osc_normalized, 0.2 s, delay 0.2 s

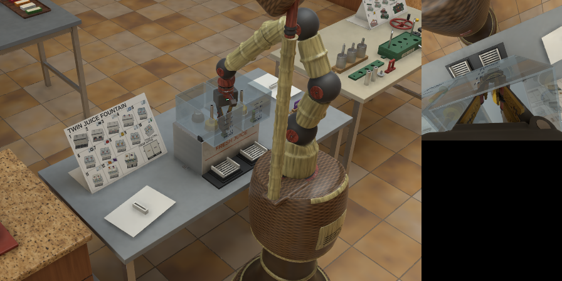R 374 66 258, 0 0 -100, 32 95 0, 12. Base. Camera -985 1368 1616, 59 -53 -61, -66 -75 1

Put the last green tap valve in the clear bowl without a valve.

[-0.002, 0.005, -0.025, 0.000, 0.000, 0.000, 0.90, 0.000, 0.000, 0.000]
